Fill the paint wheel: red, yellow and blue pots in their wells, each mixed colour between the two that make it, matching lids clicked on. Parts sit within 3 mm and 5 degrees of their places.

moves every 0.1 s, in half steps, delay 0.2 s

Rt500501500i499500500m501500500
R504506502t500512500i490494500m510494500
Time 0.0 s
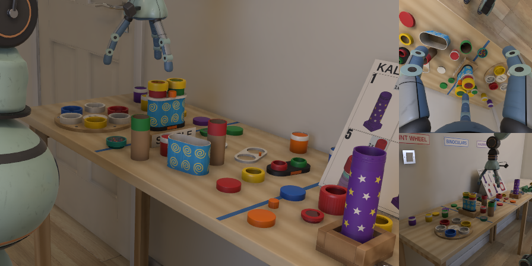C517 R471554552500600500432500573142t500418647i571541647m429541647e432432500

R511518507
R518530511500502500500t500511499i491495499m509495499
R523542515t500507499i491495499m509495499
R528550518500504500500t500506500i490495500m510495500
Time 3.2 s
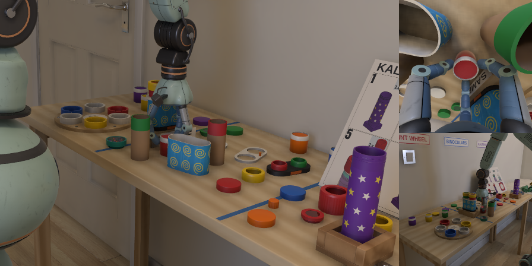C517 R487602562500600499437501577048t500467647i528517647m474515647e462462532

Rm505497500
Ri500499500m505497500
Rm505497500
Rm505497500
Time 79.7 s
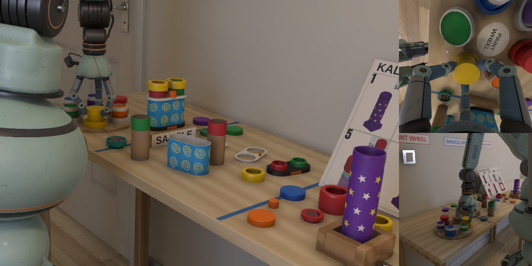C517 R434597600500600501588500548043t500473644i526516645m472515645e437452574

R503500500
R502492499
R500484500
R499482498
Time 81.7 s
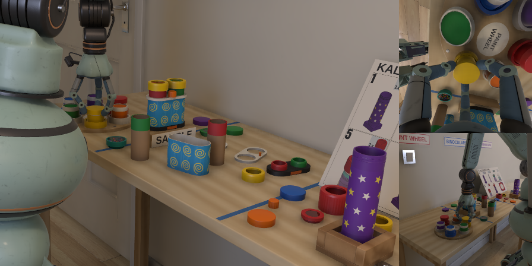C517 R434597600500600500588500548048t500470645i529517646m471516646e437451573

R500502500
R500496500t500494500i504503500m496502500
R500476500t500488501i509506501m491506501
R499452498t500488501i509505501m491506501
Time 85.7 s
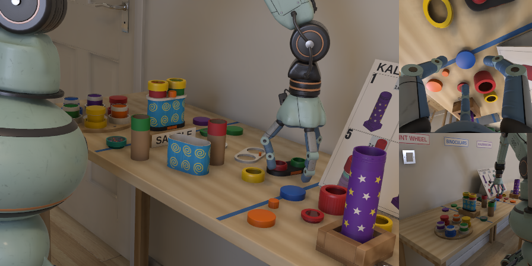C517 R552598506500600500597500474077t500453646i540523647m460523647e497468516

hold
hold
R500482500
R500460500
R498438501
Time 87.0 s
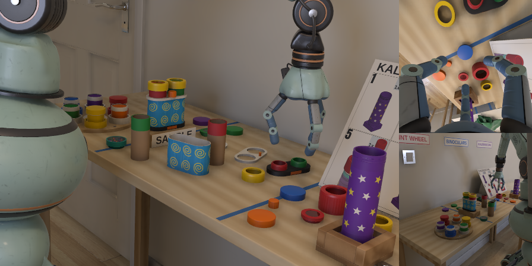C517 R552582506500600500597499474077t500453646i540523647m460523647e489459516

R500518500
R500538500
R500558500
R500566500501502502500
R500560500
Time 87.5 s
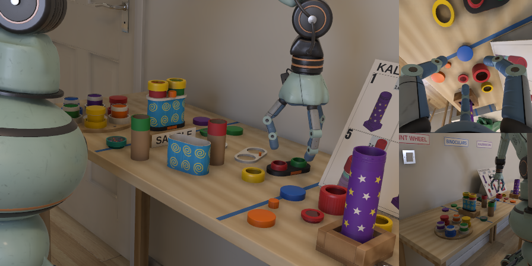C517 R552587506500600500597500474077t500453646i540523647m460523647e492463516

R500546500
R498522501
hold
hold
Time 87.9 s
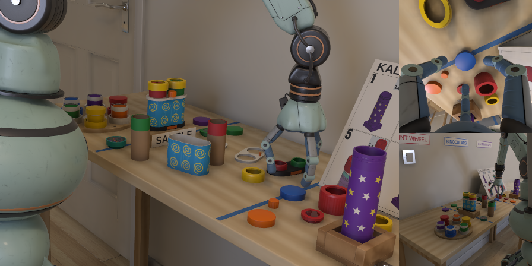C517 R552599506499600500596501473077t500453646i540523647m460523647e497469516

hold
R500482500
R500460500
R499438498
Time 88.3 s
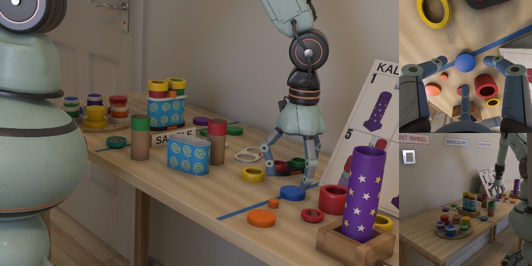C517 R551599506500600500596500473077t500453646i540523647m460523647e496468516

R499430498
R500440500
R500462500
R501480502
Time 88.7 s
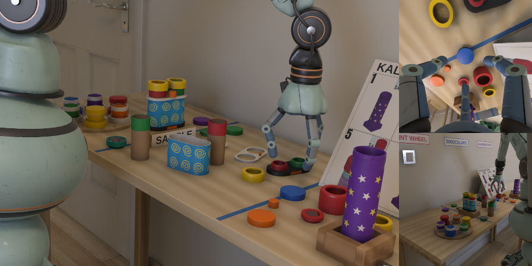C517 R551585506500600500596500473077t500453646i540523647m460523647e490460516

hold
R500500500
hold
hold
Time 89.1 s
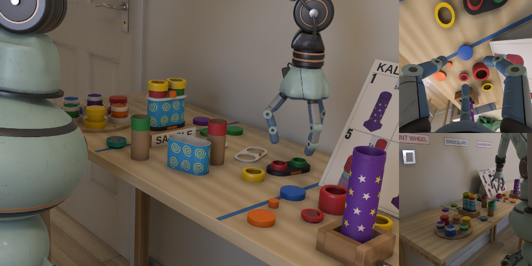C517 R552581506500600500596500473077t500453646i540523647m460523647e489459516

hold
R500520500
R500540500
R500558500
R500566500499498498500
R500558500
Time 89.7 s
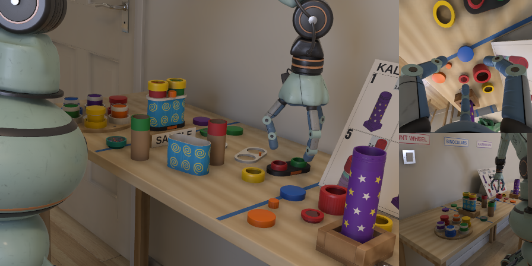C517 R551587506500600500596500473077t500453646i540523647m460523647e493463516

R500544500
R500524500
hold
hold
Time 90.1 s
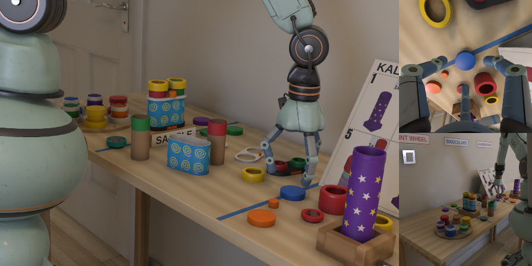C517 R551599506500600500597500474077t500453646i540523647m460523647e497469516

hold
R500480500
R500458500
R499440498
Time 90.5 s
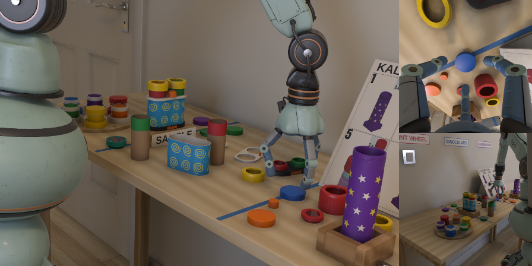C517 R552597506500600500597500474077t500453646i540523647m460523647e496468516

R499432498
R500442500
R500460500
R500482500
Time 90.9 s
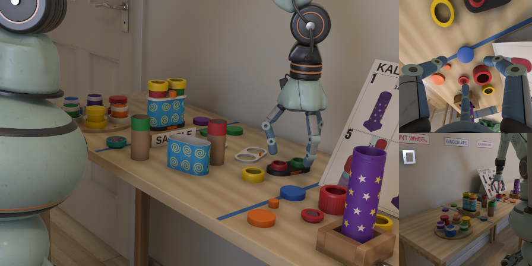C517 R551584506501600500597499474077t500453646i540523647m460523647e490460516

R500494500
hold
hold
R501518502
R503540500
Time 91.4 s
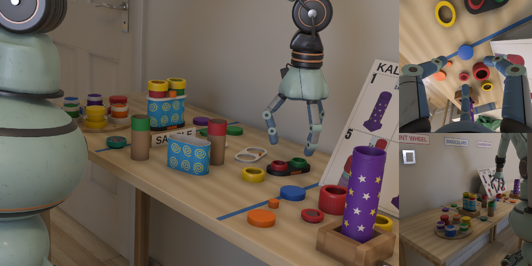C517 R551582506500600500597500474077t500453646i540523647m460523647e489459516

R503558500
R500566500
R498560501
R500542500
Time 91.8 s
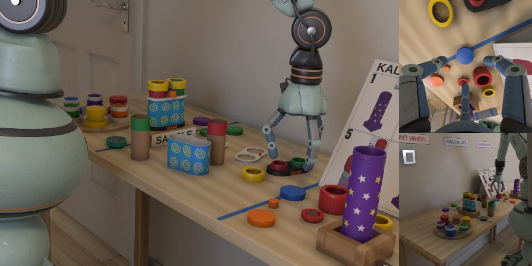C517 R552593506500600500597500474077t500453646i540523647m460523647e494465516

R500524500500502500500
hold
hold
hold
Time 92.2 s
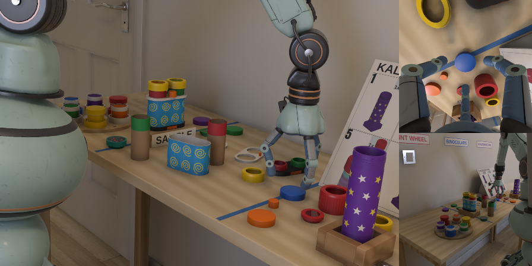C517 R552599506500600500596500473077t500453646i540523647m460523647e497469516

R500480500
R500458500
R499438498
R499432498
R500440500
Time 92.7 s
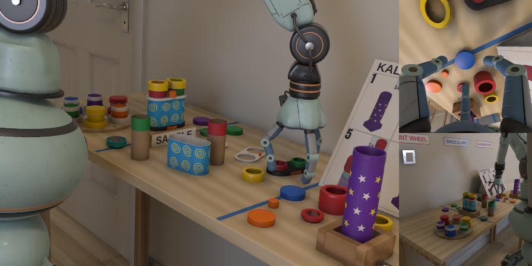C517 R552593506500600500596500473077t500453646i540523647m460523647e493464516

R500460500
R500480500
hold
hold
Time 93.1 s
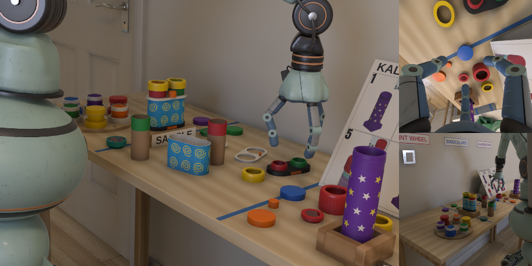C517 R552582506500600500596500473077t500453646i540523647m460523647e489459516

hold
R500520500
R500542500
R503560500500498500500
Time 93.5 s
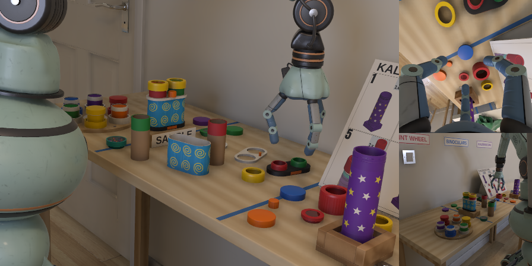C517 R551583506500600500596500473077t500453646i540523647m460523647e490460516

R503568500
R500560500
R500544500
R500522500
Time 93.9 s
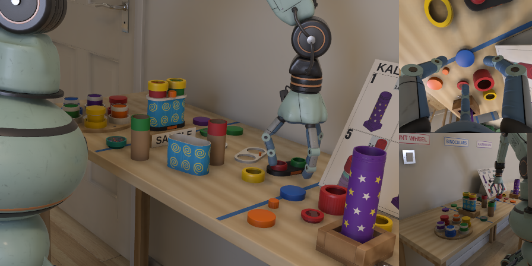C517 R552596506500600500597500474077t500453646i540523647m460523647e496467516

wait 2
R500500500
R500502500t500505500i496498500m504498500
R500512500
R498522501t500505500i496498500m504498500
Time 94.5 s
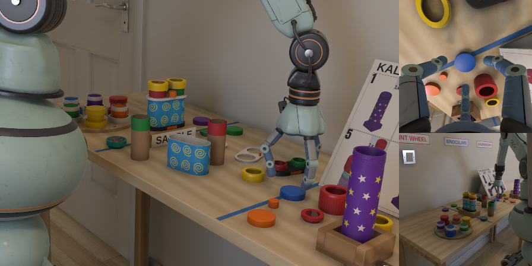C517 R552599506500600500597500474077t500453646i540523647m460523647e497469516

R498528501503502500500t500505500i496497500m504497500
R500530500t500505500i496497500m504497500
R499526498500500500500t500504500i496497500m505497500
R500518500t500504500i495498500m505498500
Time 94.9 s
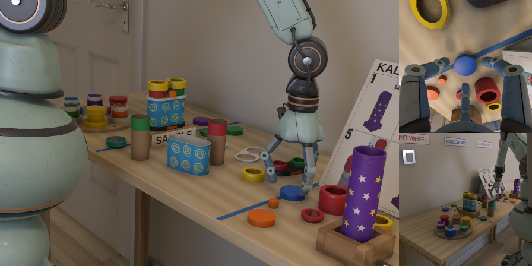C517 R551604506500600501596500473065t500460646i536520647m465520647e500473515

R500508500t500504500i495498500m505498500
Rt500504500i495498500m505497500
Rt500504500i496497500m505497500
Rt500504500i496497500m505497500
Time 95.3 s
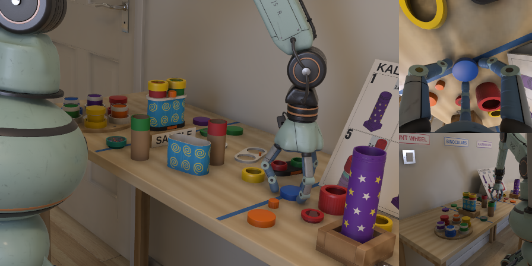C517 R551607506500600501596500473054t500465646i530518647m470518647e501475515

Rt500501500i499499500m501499500
Rt500512496i483491493m517490493
Rt500525489i468482482m531482482
Rt500534483i460477472m540477471
R500496500i461477474m539478473
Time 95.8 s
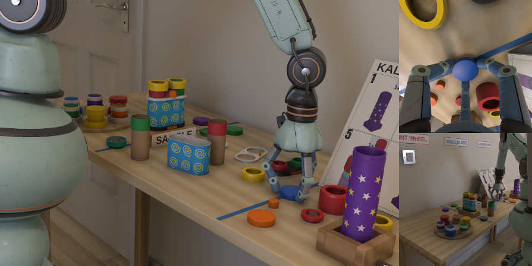C517 R551607506500600501596500473047t500468646i527516646m474515647e501475515

R500476500t500532484i462477474
R500452500
R498426501
R493408504
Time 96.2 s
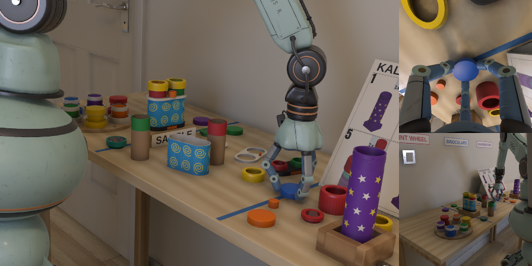C517 R551604506500600501596500473044t500470645i526516646m474514646e498471516

R478404514500498500500
R460414527
R442432539498496501500
R428448545500494503500
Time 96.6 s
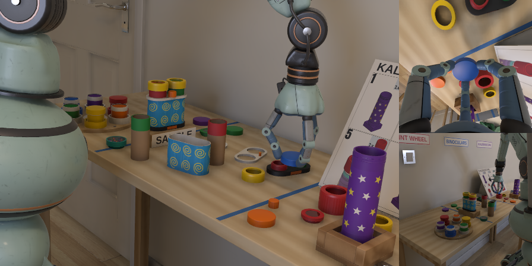C517 R548585508501600501597500474044t500470645i526516646m474514646e487456518

R419462553501494502500
R416474556501496502500
R413482556501494502500
R413486556501494502500
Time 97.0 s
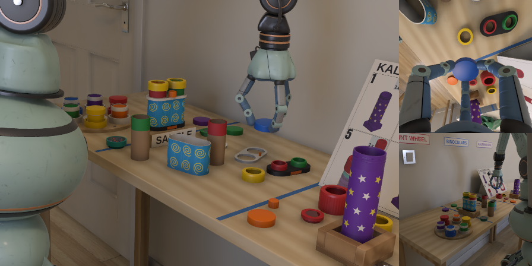C517 R532574519501600500598499478044t500470645i526516646m474514646e472445524

R415488557500494503500
R413488558500492503500i462476474m539480474
R413488556500492500500
R412488557501494502500
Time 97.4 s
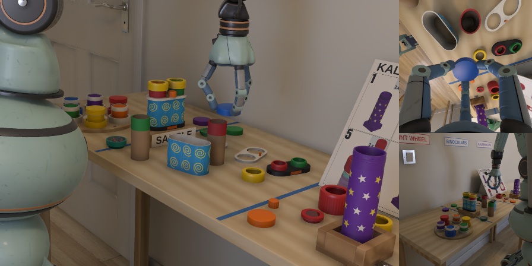C517 R513571531500600500598500483044t500470645i526516646m474514646e458438528

R412486560501492502500
R414486560501492502500
R417488563501492502500
R420488563501492502500
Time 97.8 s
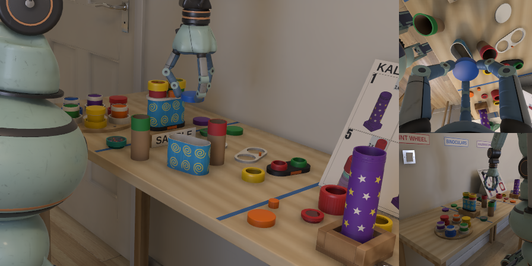C517 R493568544501600500599499488044t500470645i527516646m475515646e444432529

R421488565501492502500
R422488569501492502500
R425486572501492502500
R425486572503492503500
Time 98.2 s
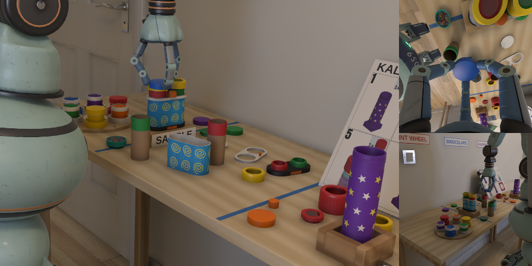C517 R475565558501600500600499495044t500470645i527516646m475515646e435430528

R427488575503492503500
R429488580500492503500
R428486582500492503500
R430486581503492503500
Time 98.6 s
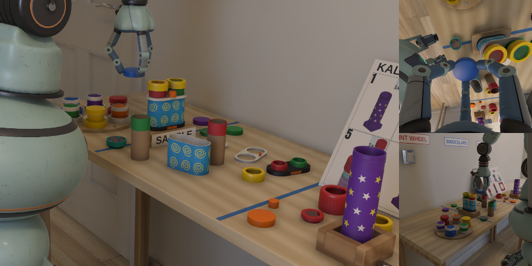C517 R459562574501600500600499501044t500470645i527516646m475515646e432430528

R430486581503494503500
R431488580501494502500
R433488581501492502500
R431488583501492502500
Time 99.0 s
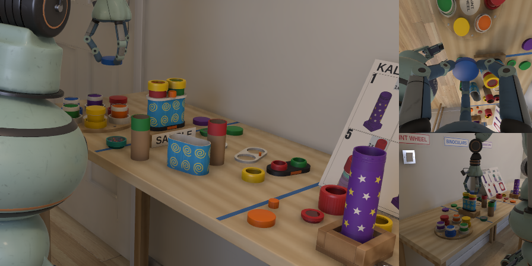C517 R443559591500600500600500506044t500470645i527516646m475515646e432431535

R431494583501494502500
R431502583501494502500
R434520577
R439540573501496502500
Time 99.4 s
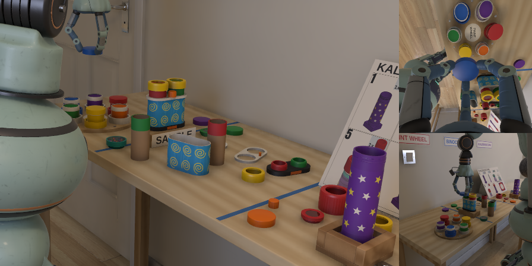C517 R428557608501600500599499512044t500470645i527516646m475515646e430435547

R451564560501496502500
R464582544
R478594527501498502500
R490596513
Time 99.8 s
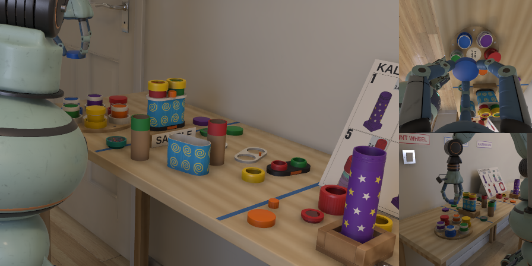C517 R416568622501600500599499514044t500470645i527516646m475515646e426443565

R498580507
R500558503
R500530500
hold
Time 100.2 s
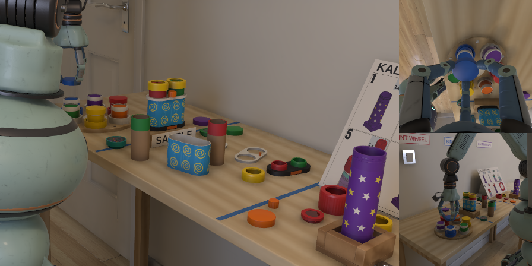C517 R414586625500600500599500515044t500470645i527516646m475515646e424452577

hold
hold
R500508500
R499518498
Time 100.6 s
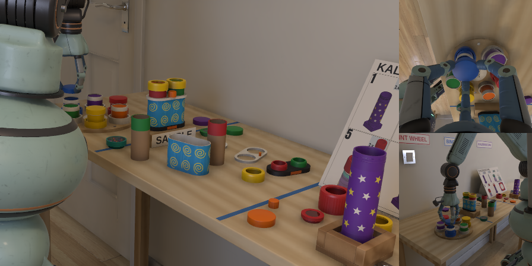C517 R414588625500600501599500515044t500470645i527516646m475515646e424453577

R499524498
R500526500
R500524500
R502518499
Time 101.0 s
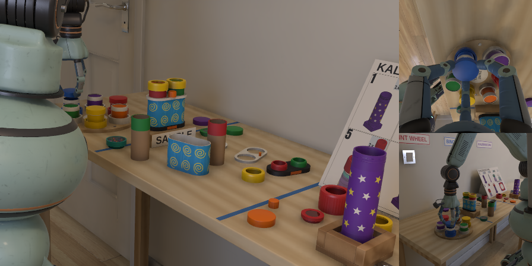C517 R413593625500600500599500515044t500470645i527516646m475515646e424456580

R500516500
R500518500
R500520500
R500522500
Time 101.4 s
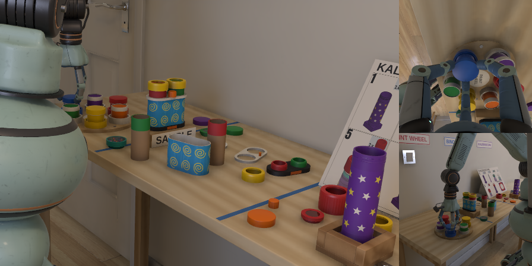C517 R414596625500600501599500515044t500470645i527516646m475516645e424458582

R500524500i461478474m537477474
R500526500
hold
R500522500
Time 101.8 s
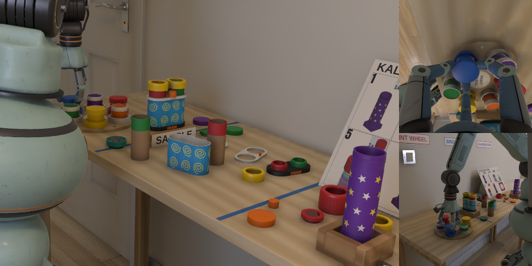C517 R413597625500600501599500515044t500470645i527515645m476516645e424459583

R502512499
R502502499
R500492500
R500484500
R500484500
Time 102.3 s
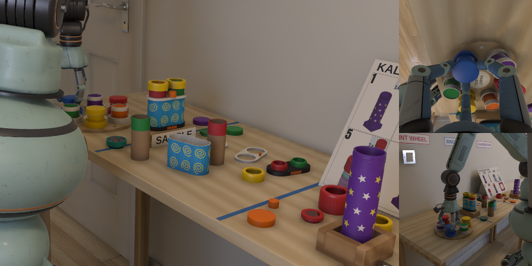C517 R414597625500600501599500515044t500470645i526516645m475516645e424458582

R500488500
R500494500
hold
hold
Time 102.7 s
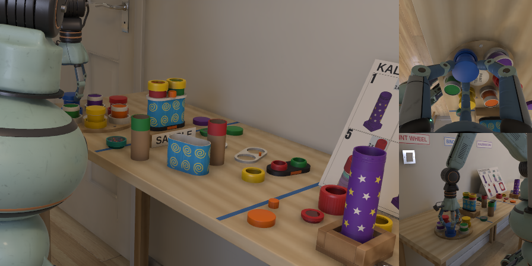C517 R414594625500600501599500515044t500470645i526516645m475515645e424456581

R500508500
R500516500
R500518500
R500514500
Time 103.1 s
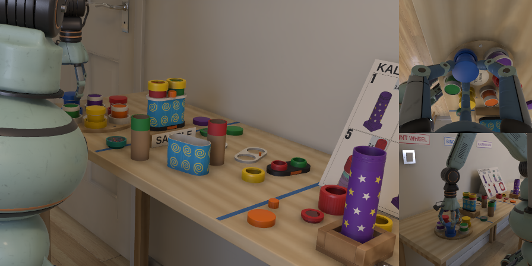C517 R414595625500600500599500515044t500470645i526516645m475515645e424457582

hold
hold
Rt500516494i479487490m522488490
R500502500t500499500i499500500m501500500
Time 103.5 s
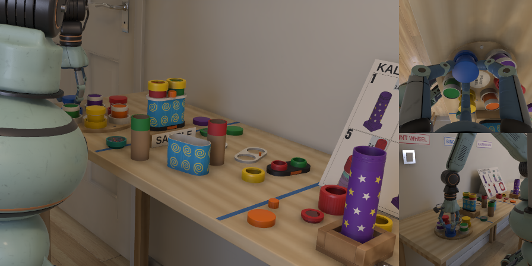C517 R414597625500600501599500515047t500468645i527517646m474516645e424458583

Rt500498500i501501500m498501500
R500502500t500497500i502502500m497502500
Ri502501500
hold
Rt500501500
Rt500499501i502501501m498501501
R500486500t500488501i510505501m489506501
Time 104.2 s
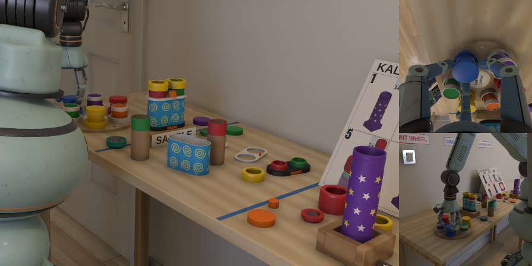C517 R414597625500600501599500515052t500466645i529518646m471518645e424458583

R500462500i511505501
R499436498m491504500
R500412497t500496500
R505398496
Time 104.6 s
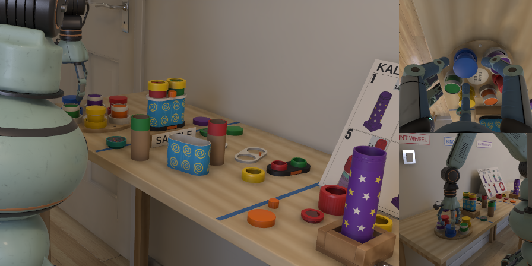C517 R414589625500600501599500515074t500455646i539522647m462523646e424453578

R512394490497502500500
R525400476
R541414459500504500500m499500500
R557438443500506500500
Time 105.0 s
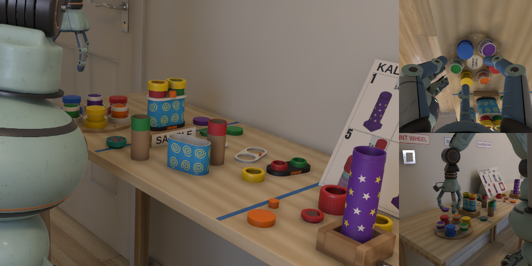C517 R416566622500600500599500514077t500454646i540523647m460523646e426441562

R569460433497508500500
R575482431497510500500
R577500427499510498500
R580510424499510498500
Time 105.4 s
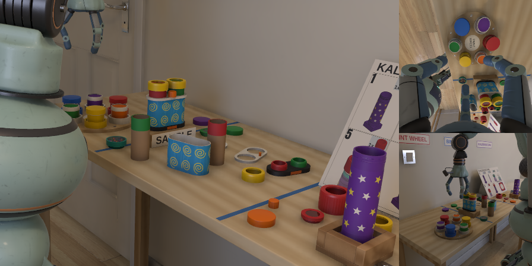C517 R431556608499600500600501508077t500454646i540523647m460523646e431434545

R580512424499510498500
R578514425499512498500
R578514425499512498500
R580512424499512498500
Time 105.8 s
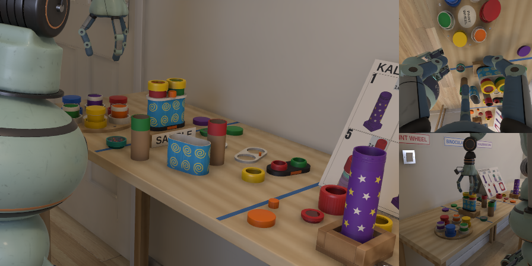C517 R448559591499600501600501500077t500454646i540523647m459523646e433431535

R578512425499512498500
R578514422499512498500
R578514422499512498500
R576514422497512497500
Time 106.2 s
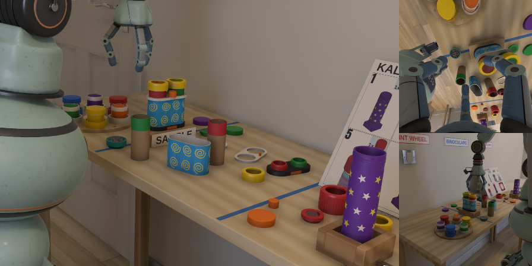C517 R465561575499600501600501491077t500454646i540523647m459523646e434430530

R573514419497514497500
R572514415499514498500
R569514412499514498500
R567514412496512498500
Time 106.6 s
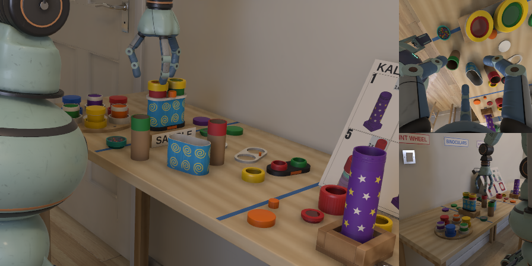C517 R481564557499600501598501481077t500454646i540523647m459523646e438431529

R565514410496512498500
R564514409499514498500
R561514408499514498500
R560514404496512498500
